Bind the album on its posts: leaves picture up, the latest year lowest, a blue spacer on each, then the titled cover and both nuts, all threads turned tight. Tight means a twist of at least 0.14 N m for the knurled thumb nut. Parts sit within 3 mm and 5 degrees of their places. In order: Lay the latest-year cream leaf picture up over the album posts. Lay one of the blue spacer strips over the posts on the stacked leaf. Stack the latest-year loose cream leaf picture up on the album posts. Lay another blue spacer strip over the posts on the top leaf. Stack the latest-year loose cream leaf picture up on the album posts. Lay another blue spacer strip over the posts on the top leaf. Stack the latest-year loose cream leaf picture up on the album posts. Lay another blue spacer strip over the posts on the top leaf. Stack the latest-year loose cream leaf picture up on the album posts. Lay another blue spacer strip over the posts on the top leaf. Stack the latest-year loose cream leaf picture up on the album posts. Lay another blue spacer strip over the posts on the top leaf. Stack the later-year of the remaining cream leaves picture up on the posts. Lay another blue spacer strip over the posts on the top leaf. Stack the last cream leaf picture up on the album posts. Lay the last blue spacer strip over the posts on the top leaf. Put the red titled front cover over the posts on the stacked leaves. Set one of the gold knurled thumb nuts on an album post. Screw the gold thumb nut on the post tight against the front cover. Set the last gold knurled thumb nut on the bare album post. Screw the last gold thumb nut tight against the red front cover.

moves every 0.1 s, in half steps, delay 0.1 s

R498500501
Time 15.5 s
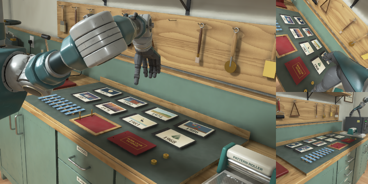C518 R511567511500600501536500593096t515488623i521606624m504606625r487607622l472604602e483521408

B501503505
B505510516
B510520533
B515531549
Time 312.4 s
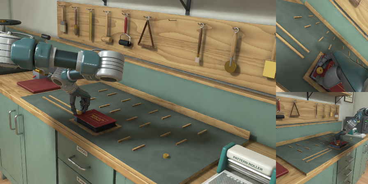C518 R442632580502600501556498583030t515525624i524570626m507569625r490541565l478540558e481558504

R499500498501408502500r500499501l501500501
R502500499501412502500e500476450
R502500501501424502500
R502498501502436501500
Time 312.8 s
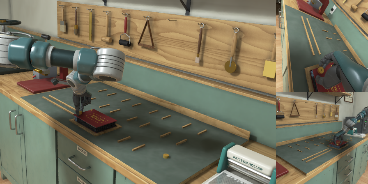C518 R442632579500600501496499600030t515524624i524570626m507569625r490540566l479540559e482553489

R500498500502442499500
R501498502502444499500
R501498502500444500500
R501500502500444500500
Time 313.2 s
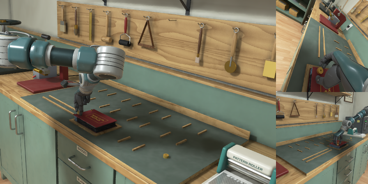C518 R442632580499600502452498588030t515524624i524570626m507569625r490540566l479540559e482551489

R500500500499438498500
R498500501499430498500
R496500501500420500500
R496500501500412500500
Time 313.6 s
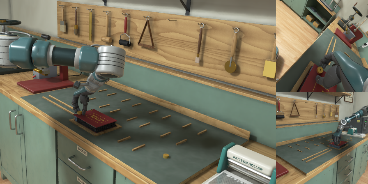C518 R443632580499600501417499556030t515524624i524570626m507569625r490540566l479540559e482552496

R496500501500408500500
R496498501498404501500
R496498501498404501500
R498498501499404498500
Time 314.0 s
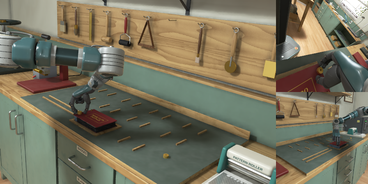C518 R442632581498600500400498493030t515524624i524570626m507569625r490540566l479540559e480555512

R498500499499404498500
R498500499499404498500e473504579
R496498499499410498500
R498498501499432498500
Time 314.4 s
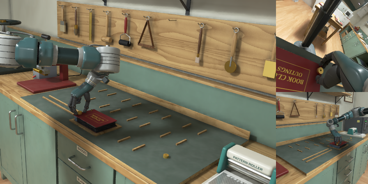C518 R441632581498600500425498434030t515524624i524570626m507569625r490540566l479540559e475556527

R498500499498458499500
R499500498499482498500
hold
hold
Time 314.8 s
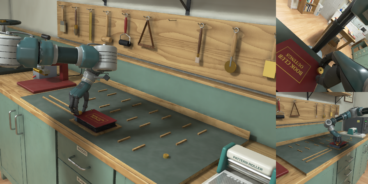C518 R441632581499600499439498421030t515524624i524570626m507569625r490540566l479540559e473557531

hold
R498500499500504500500t500502500i500495499m500497500
R498500499500508500500t500508500i500494499m500492500
R498500499500514500500t500510500i500495500m500490500
R498500499500518500500t500504500i500496500m500495500
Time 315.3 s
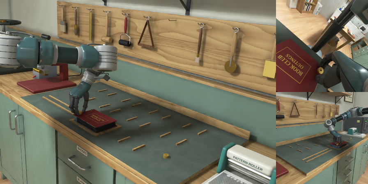C518 R442632581499600499437498422024t515527624i524566625m507566625r490540566l479540559e473557531

R498500499500528500500t500503500i500496500m500501499e508498483
R500500500500542500500t500500499i499500500m500498499
R499500498502570499500t500506498i499498499m499495498r500500499
R499500496502596499500t501510497i499496498m499492498r500500497l500500497e528492425
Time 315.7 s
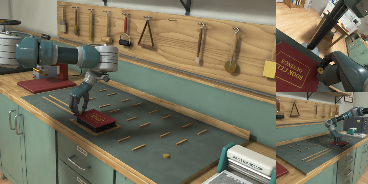C518 R442632581499600499423498436017t515532624i524563626m507564625r490540566l479540559e475557527

R501498496502610499500i499494499
R501498496502614499500t502512497i499495499m500493498r500500497
R499498496502614501500t502513496i499494498m500492497r500500497l501501498
R498498494502612501500l501501498
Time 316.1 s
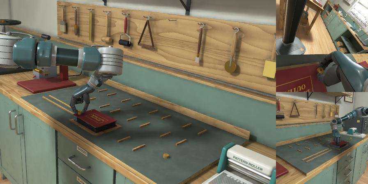C518 R442632581499600500400499502014t515533624i523563625m506563626r490540563l479540556e480555510

R496498495502598501500r500500497l500501498
R496496495502584499500l500500498e503482439
R495496497502576499500r500501497l500500498
R495496497502568499500
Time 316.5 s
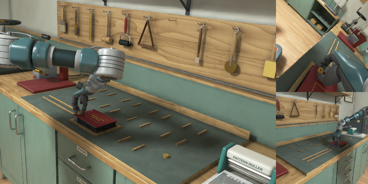C518 R443632580499600501429499570014t515533624i523563625m506563626r490540559l479541553e482552492

R493496498502560501500t501507498i500496499m500494497l500501498
R493496498501556502500t501508498m500493497r500501499
R493496498501556502500
R493496496500560500500t502510497r499501499
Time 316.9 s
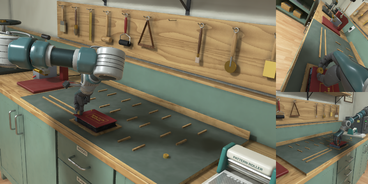C518 R442633580499600502464498593015t514533624i524562625m507563625r490541557l478542551e482552487

R493496496500564500500t503512496m499492497r499501499
R493496498500566500500t503513496i499496499m499491496
R493496498500574500500r500501499
R493496498500588500500m500490496
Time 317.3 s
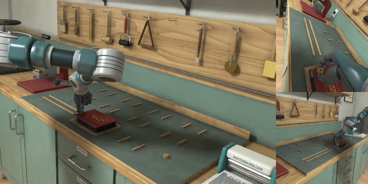C518 R442633580500600502508498600014t514534624i524562625m506563626r490542556l478542551e482554490

R494496500500604500500t503511497e496530580
R494496500499612498500r500501500
R494496500499614498500e478538619
R494498500498614499500
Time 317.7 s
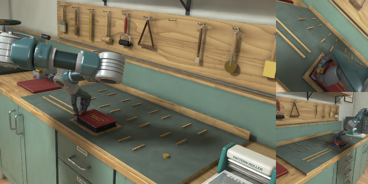C518 R442632580501600502572498570014t515534624i524562625m507563626r490543556l478542551e480561509

R496498501498614499500
R496498501498616499500e460540593
R496496499498604499500
R496496499498572499500e476514546
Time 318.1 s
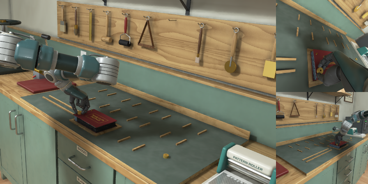C518 R441633580502600501600498498014t516534624i524562625m507563626r490543556l478542551e473569527

R497498497498540499500e489498526
Rt500508498i499497499m499492497
Rm499493497
R497496497498500501500
